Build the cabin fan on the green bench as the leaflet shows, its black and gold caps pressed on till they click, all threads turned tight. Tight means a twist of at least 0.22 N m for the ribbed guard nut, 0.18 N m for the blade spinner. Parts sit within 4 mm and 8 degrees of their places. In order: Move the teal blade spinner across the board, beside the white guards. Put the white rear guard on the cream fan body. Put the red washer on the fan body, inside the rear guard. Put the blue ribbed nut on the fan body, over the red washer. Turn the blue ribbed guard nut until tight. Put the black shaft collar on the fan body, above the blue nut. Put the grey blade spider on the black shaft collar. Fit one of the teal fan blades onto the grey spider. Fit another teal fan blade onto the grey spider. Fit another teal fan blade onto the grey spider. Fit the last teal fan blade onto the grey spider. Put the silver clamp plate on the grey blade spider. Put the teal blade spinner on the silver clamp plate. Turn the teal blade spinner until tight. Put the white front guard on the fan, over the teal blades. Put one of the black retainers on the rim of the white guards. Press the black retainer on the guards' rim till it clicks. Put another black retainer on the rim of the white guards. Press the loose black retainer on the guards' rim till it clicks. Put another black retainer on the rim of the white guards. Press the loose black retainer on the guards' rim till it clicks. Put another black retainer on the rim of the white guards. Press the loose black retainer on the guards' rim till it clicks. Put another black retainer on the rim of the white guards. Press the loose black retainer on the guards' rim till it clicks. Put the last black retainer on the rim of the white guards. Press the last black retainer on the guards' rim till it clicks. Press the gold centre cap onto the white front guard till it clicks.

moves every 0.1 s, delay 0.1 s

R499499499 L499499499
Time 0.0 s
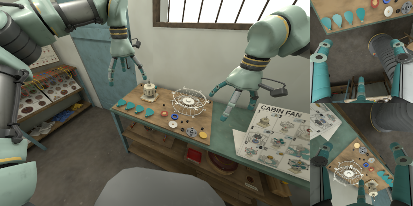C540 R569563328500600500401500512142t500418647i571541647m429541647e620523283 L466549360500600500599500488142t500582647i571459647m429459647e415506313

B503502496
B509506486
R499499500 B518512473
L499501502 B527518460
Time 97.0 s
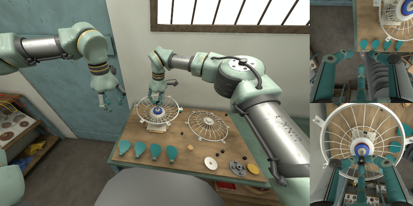C540 R502591365500600503456503410017t500484646i515509646m486509646e554529315 L452571335501600501591499541042t500529646i525485646m474486646e390518302

R502506498
R501505498
R501505498i487489492m512489493
R500505498
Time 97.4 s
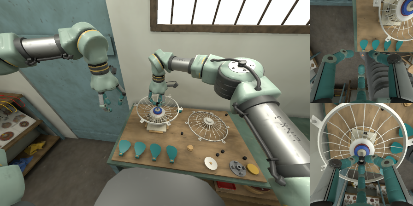C540 R502593365500600503456503410017t500484646i515509646m486508646e554530315 L452571335500600501591499541042t500529646i525485646m474486646e390518302

R501506498
R501506498
R501506498
R501505499
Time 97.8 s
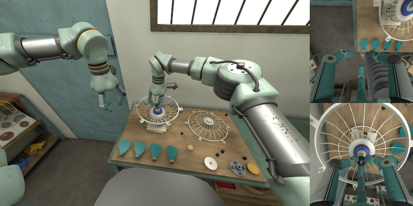C540 R502596365500600503456503410018t500484646i515509646m486508646e554532316 L452571335501600501591499541042t500529646i525485646m474486646e390518302

R501505499
R501505499
R501505498
R501505498
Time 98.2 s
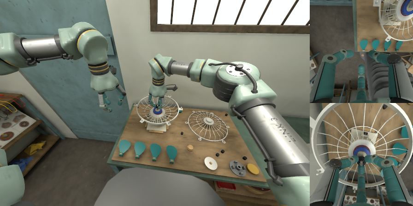C540 R502598365500600503456503410018t500484646i515509646m486508646e554533316 L452571335501600501591499541042t500529646i525485646m474486646e390518302

R501505498
R501506498
R501506498
R501506498
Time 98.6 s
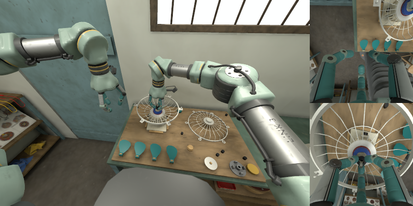C540 R502600365500600503456503410018t500484646i515509646m486508646e554534316 L452571335501600501591499541042t500529646i525485646m474486646e390518302

R501505499
R501505499
R501504499
R501502498
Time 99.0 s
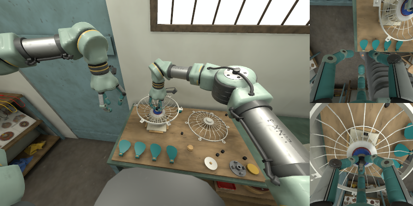C540 R502602366500600503456503410018t500484646i515509646m486508646e554536317 L452571335501600501591499541042t500529646i525485646m474486646e390518302

hold
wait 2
Rt500507497i494495497m507495497
Rt500501500i499500500m501500500
Rt500499500i501501500m499501500
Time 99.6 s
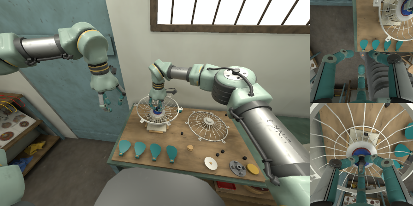C540 R502603365500600503456503410018t500483647i515509646m485509647e555536317 L452571335501600501591499541042t500529646i525485646m474486646e390518302

R501496498t500498500i502501500m497501500
R501482498t500497499i503501499m496501499
R502466498t500491500i507504500m493504500
R508456494t500484500i514508500m487508500
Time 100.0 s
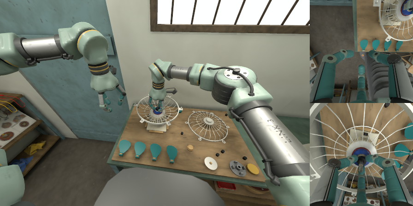C540 R502600365500600503456503410025t500480647i518511646m482510646e554533316 L452571335500600501591499541042t500529646i525485646m474486646e390518302

R516458487t500478500i520511501m481511500
R530469477500499500500t500481499i517509500m482510500
R544482469t500488500i511506500
R553494463499498500500
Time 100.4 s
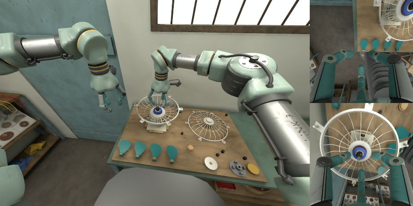C540 R508588361500600503457503410068t500457646i537521647m464521647e566524313 L452571335501600501591499541042t500529646i525485646m474486646e390518302

R557502460t500498500
R557507459499498500500
R557511459499498499500
R556514459499498499500
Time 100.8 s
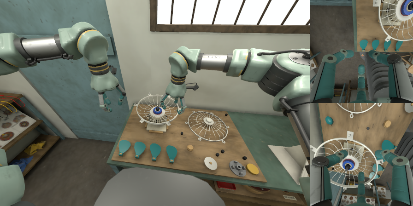C540 R527588348500600503458503409076t500454647i539523646m460523646e588524307 L452571335501600501591499541042t500529646i525485646m474486646e389518302

R556516459499498499500
R556517459499498500500
R556518460499497500500
R555519460499497500500
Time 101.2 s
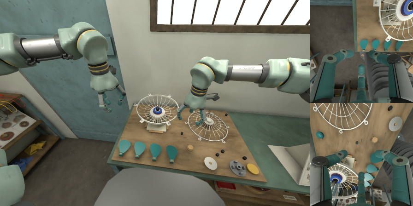C540 R546594335500600503461503408076t500454646i539523646m460523646e608527296 L452571335501600501591499541042t500529646i525485646m474486646e389518302

R554520461499497500500
R554521461499498500500
R554522461499498500500
R553523461499498499500
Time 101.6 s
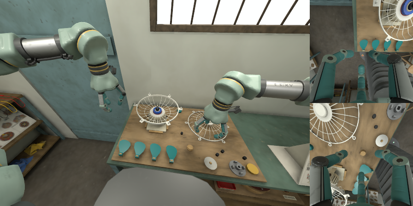C540 R562600324500600502463502407076t500454646i539523646m460523646e621531285 L452571335501600501591499541042t500529646i525485646m474486646e389518302

R552525461499498499500
R551527462499498499500
R551529463499498500500e527519447
R548534465499498500500
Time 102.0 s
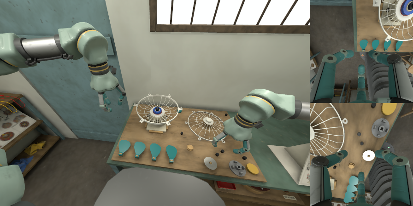C540 R583611310500600501466501406076t500454646i539523646m460523646e637539263 L452571336500600501591499541042t500529646i525485646m474486646e389518303

R544538468499498500500
R532541476
R520539484500499499500
R509527492500499499500
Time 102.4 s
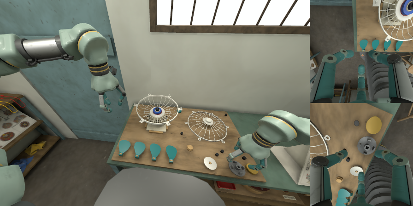C540 R597624301500600500468500405076t500454646i539523646m460523646e642547250 L452571336500600501591499541042t500529646i525485646m474486646e389518303

hold
hold
hold
hold
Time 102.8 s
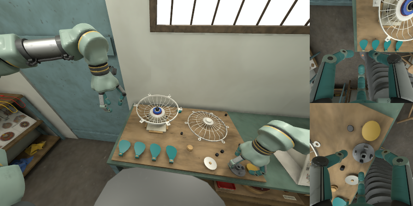C540 R598630300500600500468500405076t500454646i539523646m460523646e642548249 L452571336500600501591499541042t500529646i525485646m474486646e389518303

hold
hold
R498499500
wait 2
R499498500
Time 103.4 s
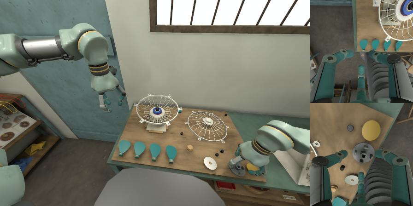C540 R598630300500600500468500405076t500454646i539523646m460523646e642548250 L452571336500600501591499541042t500529646i525485646m474486646e389518303

hold
hold
R500507500t500508500i493496500m507496500
R499515500t500512500i490494500m510494500
R499519500t500512500i490494500m510494500
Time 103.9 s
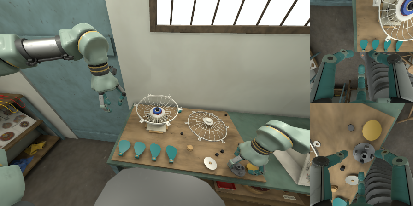C540 R598632300500600500469500405064t500460647i535520647m465520647e642549251 L452571336500600501591499541042t500529646i525485646m474486646e389518303

R499516500t500512500i490494500m511494500
R500510500500499500500t500512500i490494500m511494500
Rt500512500i490494500m511494500
Rt500505500i495497500m505497500
